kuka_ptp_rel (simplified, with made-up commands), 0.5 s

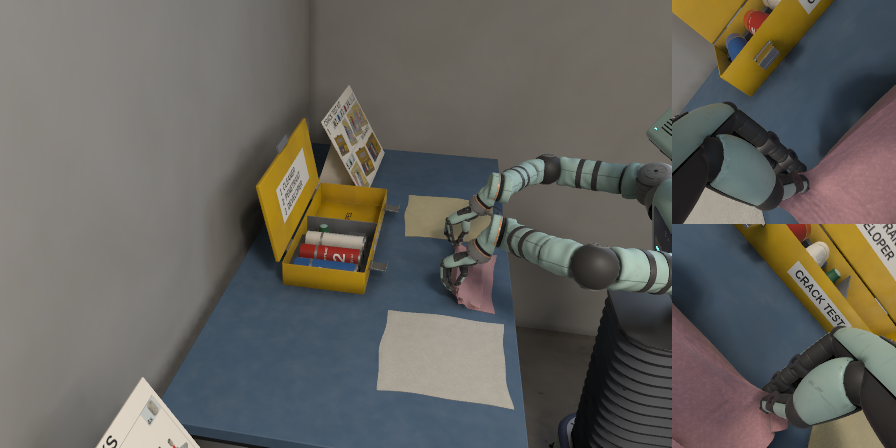R joints 86 47 -59 94 79 -96 92, 635 -106 43, 0 0 -100, 100 1 0, 0, tips 14 33 104, 18 42 105, 4 42 105. L joints 109 53 -94 94 85 -71 96, 638 114 42, 0 0 -100, -100 -1 0, 0, tips 13 -29 104, 18 -39 104, 4 -37 105. Torso joints 156. Base. Camera 696 1449 946, 16 -86 -49, -98 -19 2

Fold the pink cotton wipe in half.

R: PTP_REL {A1 5.25, A2 3.02, A3 1.44, A4 4.01, A5 8.77, A6 -6.94, A7 3.97}
L: PTP_REL {A1 5.60, A2 3.65, A3 1.77, A4 4.14, A5 7.40, A6 -5.55, A7 0.21}
